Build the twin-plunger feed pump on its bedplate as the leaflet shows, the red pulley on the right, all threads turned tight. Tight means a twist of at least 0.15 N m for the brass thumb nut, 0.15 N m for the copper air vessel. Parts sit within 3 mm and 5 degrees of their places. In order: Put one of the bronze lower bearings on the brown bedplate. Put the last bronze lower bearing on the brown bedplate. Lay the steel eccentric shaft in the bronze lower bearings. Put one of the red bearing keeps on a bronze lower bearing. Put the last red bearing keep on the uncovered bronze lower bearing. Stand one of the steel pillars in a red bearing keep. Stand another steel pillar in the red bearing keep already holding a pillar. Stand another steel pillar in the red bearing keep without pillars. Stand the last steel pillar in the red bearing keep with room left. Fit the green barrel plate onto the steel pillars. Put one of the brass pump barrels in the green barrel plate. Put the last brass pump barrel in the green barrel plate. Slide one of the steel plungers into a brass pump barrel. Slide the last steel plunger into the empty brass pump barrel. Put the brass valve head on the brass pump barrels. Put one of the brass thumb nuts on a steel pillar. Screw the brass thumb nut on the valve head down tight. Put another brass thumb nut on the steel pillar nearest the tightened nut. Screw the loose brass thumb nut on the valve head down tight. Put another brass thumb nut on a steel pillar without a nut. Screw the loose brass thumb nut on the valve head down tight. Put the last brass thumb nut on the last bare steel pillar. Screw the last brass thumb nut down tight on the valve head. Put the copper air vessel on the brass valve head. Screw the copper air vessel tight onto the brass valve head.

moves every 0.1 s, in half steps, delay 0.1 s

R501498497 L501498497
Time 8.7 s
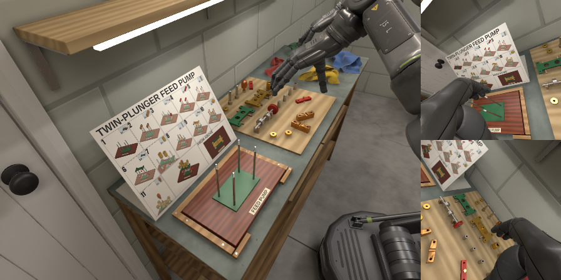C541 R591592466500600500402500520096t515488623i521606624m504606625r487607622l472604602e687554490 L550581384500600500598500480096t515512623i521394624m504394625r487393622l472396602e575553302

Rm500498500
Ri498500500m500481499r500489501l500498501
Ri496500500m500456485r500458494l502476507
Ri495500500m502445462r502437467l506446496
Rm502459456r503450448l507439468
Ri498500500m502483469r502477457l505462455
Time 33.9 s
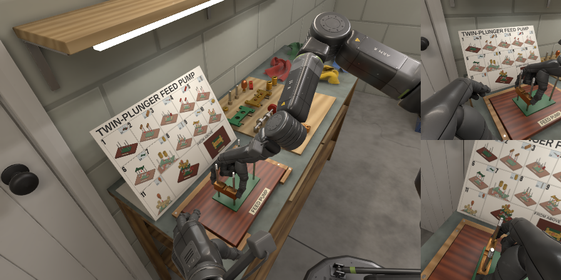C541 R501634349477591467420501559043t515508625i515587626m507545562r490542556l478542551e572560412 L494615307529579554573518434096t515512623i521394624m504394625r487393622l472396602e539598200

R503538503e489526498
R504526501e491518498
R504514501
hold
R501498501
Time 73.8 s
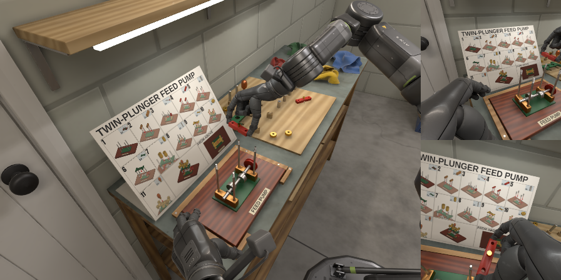C541 R512607380468590471432500573043t515507625i515587625m507545562r490542556l478542551e600559432 L494615307529579554573518434096t515512623i521394624m504394625r487393622l472396602e539598200

R458482383500478500500
R461484386500478500500
R468496405499482501500e438492446
R479514434499488501500e454498458
R490524466
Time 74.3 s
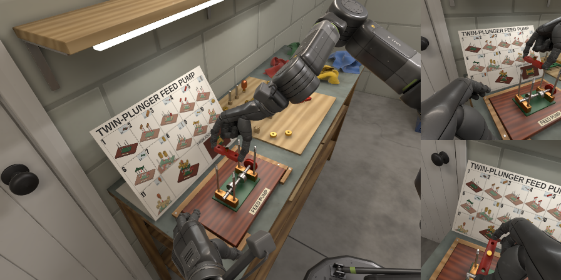C541 R502604352474590466420500560043t515507625i515587625m507545562r490542556l478542551e582553417 L494615307529579554573518434096t515512623i521394624m504394625r487393622l472396602e539598200

hold
hold
hold
hold
hold
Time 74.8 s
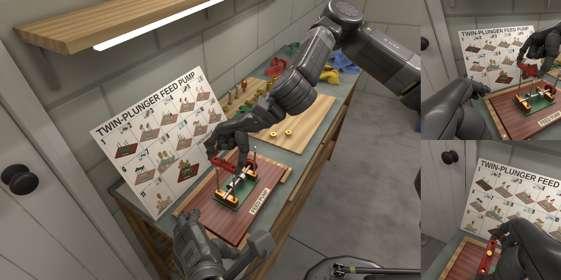C541 R501607348474590465419500559043t515507625i515587625m507545562r490542556l478542551e578554415 L494615307529579554573518434096t515512623i521394624m504394625r487393622l472396602e539598200

hold
R503498503
R503500506
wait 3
R504504501501500499500
R504510501503498497500
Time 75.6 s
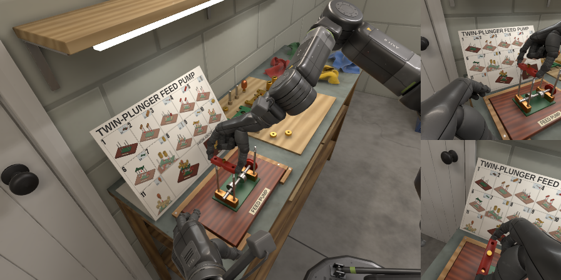C541 R500607348474590465419500559043t515507625i515587625m507545562r490542556l478542551e579554415 L494615307529579554573518434096t515512623i521394624m504394625r487393622l472396602e539598200

R504514501
R501514501
R501514501
R501516501
R503516500
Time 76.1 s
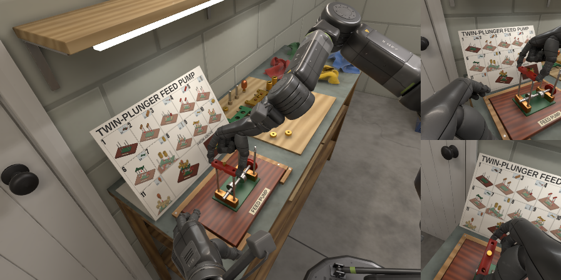C541 R501611349476591466418500558043t515507625i515587625m507545562r490542556l478542551e577556415 L494615307529579554573518434096t515512623i521394624m504394625r487393622l472396602e539598200

R504514501
R504508501
hold
hold
R501498501
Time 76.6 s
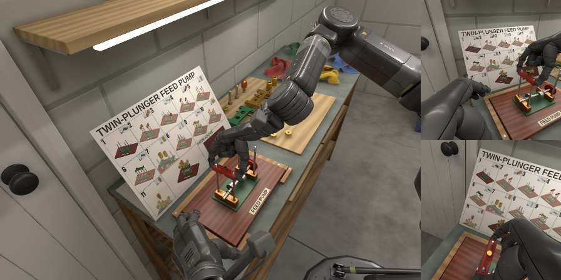C541 R501614349476591466418500558043t515507625i515587625m507545562r490542556l478542551e577557415 L494615307529579554573518434096t515512623i521394624m504394625r487393622l472396602e539598200

hold
R501508501
R503528500
R503548500e487518496
R501556501
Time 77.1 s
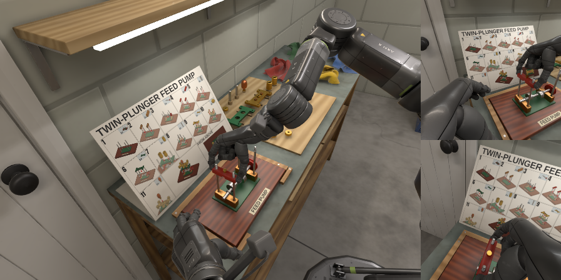C541 R501619348476591466418500558043t515507625i515587625m507545562r490542556l478542551e576560415 L494615307529579554573518434096t515512623i521394624m504394625r487393622l472396602e539598200

R503558503
R503560503
R501556501t500517498r499501499
R503550500e486528495
R503540500e488520495
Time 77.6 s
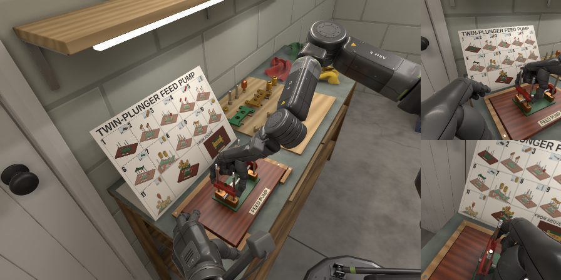C541 R501633349476591466418500558043t515507624i515587625m507545562r490543556l478542551e572567415 L494615307529579554573518434096t515512623i521394624m504394625r487393622l472396602e539598200

R504528501
R503514503
hold
hold
hold
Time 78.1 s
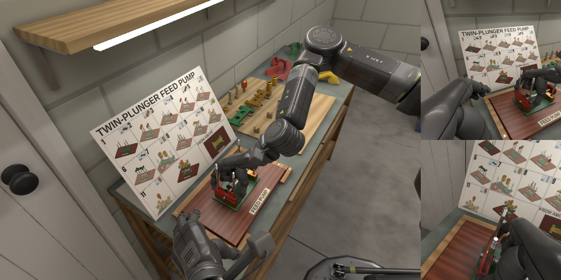C541 R501637349476591466418500558043t515507624i515587625m507545562r489543556l478542551e572569415 L494615307529579554573518434096t515512623i521394624m504394625r487393622l472396602e539598200

R501498501t500509500i501491500
Rt499500500i500500501
Rt500499500i500501500
Rt500499500i500501500
Rt500498500i500502500
Rt500497500i500502500
Rt500492500i500507500m500499504r500499504l500499503
Rt500494500i500505500m500499506r500499503
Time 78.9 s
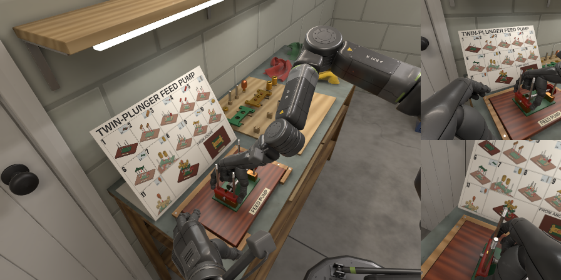C541 R501638349476591466418500558049t515503624i515591626m507545563r489543556l478542551e571569415 L494615307529579554573518434096t515512623i521394624m504394625r487393622l472396602e539598200

Rm500500506r500498507l501498506
Rm500500506r500499504l501499503
R503492500m500500505l500500503
R503480500m500499504r500500502l500500502
R503460500
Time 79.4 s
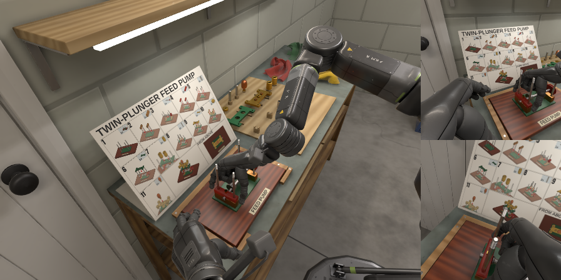C541 R501637349476591466418500558056t515498624i515595626m507544572r490541562l478540557e572569415 L494615307529579554573518434096t515512623i521394624m504394625r487393622l472396602e539598200

R501436501m500500501r500500502
R501412501r500500502l501500501e520450499 Le500500500
R501392501e525440499
R509386508m500500501e534440504
R518392522500496500500l500499501e543454515
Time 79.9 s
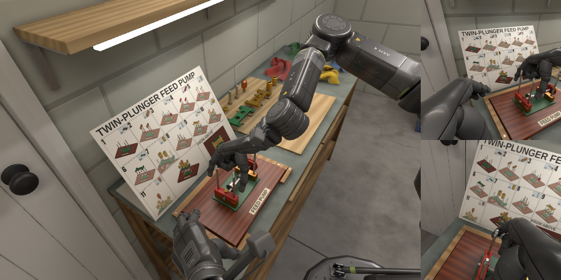C541 R501619349476591466418500558056t515498624i515595626m507544574r490541565l479540559e577558415 L494615307529579554573518434096t515512623i521394624m504394625r487393622l472396602e539598200

R533422547501492499500
R551464574501484499500
R565500592501480499500
R571514600501478499500e611538580
R572516599501480499500
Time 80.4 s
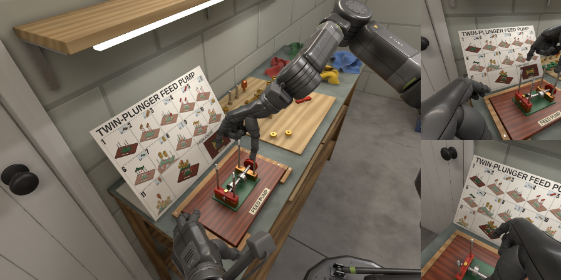C541 R511607363480591464413500549056t515498624i515595626m507543575r490541566l478539560e597559430 L494615307529579554573518434096t515512623i521394624m504394625r487393622l472396602e539598200

R571514598503480500500
R571516598504478498500
R571514598504478498500
R569514599503478497500
R571514598501478499500
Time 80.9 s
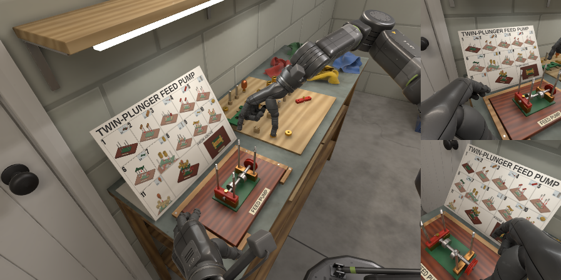C541 R528611387487592464406500533056t515498624i515595626m507543575r490541566l478539560e626573442 L494615307529579554573518434096t515512623i521394624m504394625r487393622l472396602e539598200

R571514598503478500500
R571514598503480500500
R571514598504480498500
R569514596504478498500
R569514596504478498500
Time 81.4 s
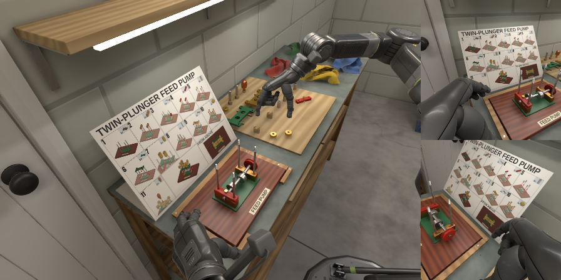C541 R543615408493593463402500519056t515498624i515595626m507543575r490541566l478539560e645584442 L494615307529579554573518434096t515512623i521394624m504394625r487393622l472396602e539598200

R569514596503478500500e556538484
R571514598503478500500e545538481
R570514595503478500500
R569510596506478500500
R570514595504478498500
